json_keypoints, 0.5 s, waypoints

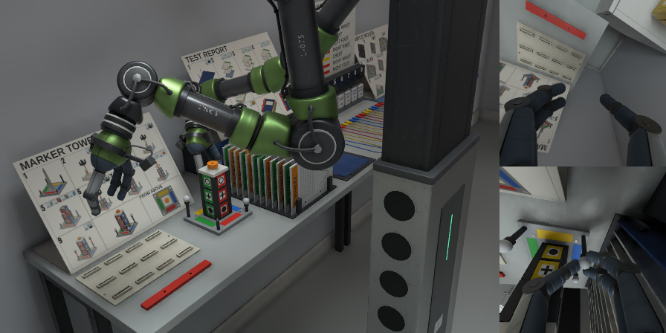R 488 28 83, -32 -9 -94, 27 -96 0, 4, tips 0 -11 144, 12 13 147, -12 7 145. L 328 468 261, 29 10 -95, -35 94 0, 50, tips 0 34 145, 12 -33 147, -12 -32 146. Base. Camera -462 914 715, 61 -67 -43, -76 -65 -6
{"right": {"points": [526.8, 38.3, 196.1, 484.6, 39.3, 83.1, 491.1, 16.3, 83.0], "thumb": [0.0, -11.1, 143.8], "index": [11.5, 13.2, 146.9], "middle": [-11.5, 6.6, 144.8]}, "left": {"points": [292.8, 455.6, 375.2, 315.5, 500.7, 260.9, 339.9, 435.3, 261.2], "thumb": [0.0, 34.1, 145.1], "index": [11.5, -33.2, 146.5], "middle": [-11.5, -32.5, 146.3]}, "base": [0.0, 0.0, 0.000]}

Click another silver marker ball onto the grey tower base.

{"right": {"points": [527.5, 38.3, 201.7, 485.5, 37.3, 88.8, 491.0, 18.1, 88.7], "thumb": [0.0, 9.4, 133.3], "index": [11.5, -8.2, 137.8], "middle": [-11.5, -7.5, 138.1]}, "left": {"points": [294.8, 455.8, 375.0, 317.2, 501.1, 260.7, 341.7, 435.6, 260.9], "thumb": [0.0, 34.2, 145.1], "middle": [-11.5, -32.7, 146.2]}, "base": [0.1, 0.0, 0.000]}
